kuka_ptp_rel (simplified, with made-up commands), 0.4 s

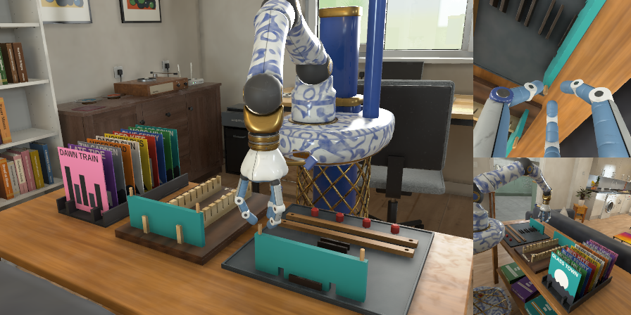R joints -5 56 16 69 -16 57 22, 625 137 137, -1 -1 -100, 100 1 -1, 30, tips 0 -23 147, 19 11 146, -20 11 147. Torso joints 542. Base. Camera 1284 512 502, -79 -53 -30, -54 84 -4

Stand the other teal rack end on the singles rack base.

PTP_REL {A1 -7.87, A2 4.67, A3 -0.57, A4 -6.99, A5 0.35, A6 1.61, A7 5.81}
GRIP(29.5)
